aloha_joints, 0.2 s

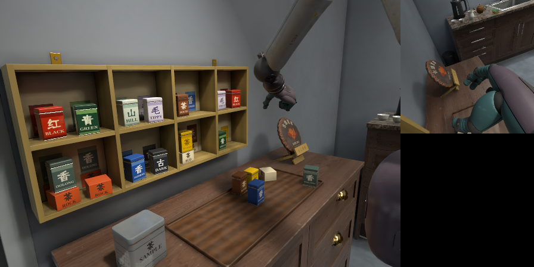R joints 27 35 4 98 96 -47 2, 546 -367 1131, 60 -42 -68, -58 -82 -1, 63, tips 15 8 124, 24 86 125, 6 86 125, -10 41 66, -21 40 60. Torso joints 798. Base. Camera 99 472 1241, 70 -68 -22, -70 -71 -4
[0.466, 0.608, 0.075, 1.715, 1.668, -0.825, 0.028, 0.66, 0.015, 0.008, 0.124, 0.024, 0.086, 0.125, 0.006, 0.086, 0.125, -0.010, 0.041, 0.066, -0.021, 0.040, 0.060, 0.798, 0.000, 0.000, 0.000]

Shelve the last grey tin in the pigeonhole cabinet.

[0.456, 0.718, 0.033, 1.738, 1.780, -0.998, 0.231, 0.66, 0.015, 0.007, 0.124, 0.024, 0.086, 0.125, 0.006, 0.086, 0.125, -0.010, 0.041, 0.067, -0.021, 0.040, 0.059, 0.798, 0.000, 0.000, 0.000]
